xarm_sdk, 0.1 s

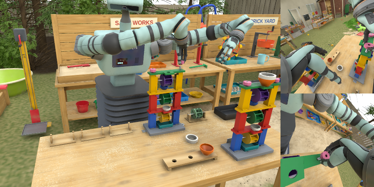R 386 182 357, 0 0 -100, -64 77 0, 21, tips 12 23 104, 18 57 105, 4 56 105. L 476 333 381, -27 -42 -87, -84 54 0, 81, tips 13 10 103, 18 -89 104, 3 -90 105. Base. Camera 1275 -373 594, -87 34 -37, 36 93 1
right.set_servo_cartesian([386.0, 181.8, 356.8, -179.8, 0.0, -140.2])
right.set_gripper_position(222)
right.move_thumb(12.2, 22.9, 104.2)
right.move_index(17.6, 56.8, 104.9)
right.move_middle(3.7, 56.2, 104.9)
left.set_servo_cartesian([476.0, 333.5, 380.9, -179.9, -30.0, -122.9])
left.set_gripper_position(850)
left.move_thumb(12.8, 10.3, 103.3)
left.move_index(17.8, -89.0, 104.3)
left.move_middle(3.4, -89.5, 105.2)
base.move(0.0, 0.0, 0.0)

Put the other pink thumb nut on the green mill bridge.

right.set_servo_cartesian([386.6, 179.9, 352.9, -179.9, 0.0, -140.3])
right.set_gripper_position(68)
right.move_thumb(15.3, 47.9, 95.1)
right.move_index(16.9, 40.0, 98.9)
right.move_middle(3.7, 49.3, 102.6)
left.set_servo_cartesian([475.8, 333.7, 380.9, -179.9, -30.0, -122.9])
